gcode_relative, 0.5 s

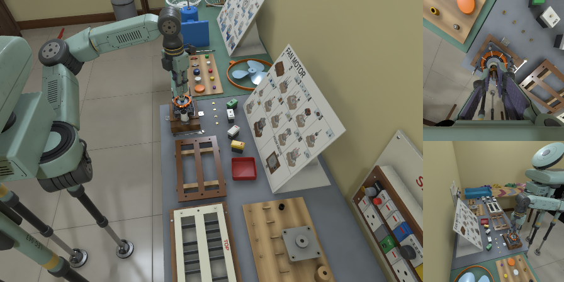R 544 346 143, 0 0 -100, 58 -81 0, 13. Base. Camera 571 -477 770, 6 66 -75, 99 -14 -4

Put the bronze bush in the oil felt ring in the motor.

G91 G1 X0.1 Y-0.3 Z-11.9 A0.0 B0.0 C-2.3 S9.8
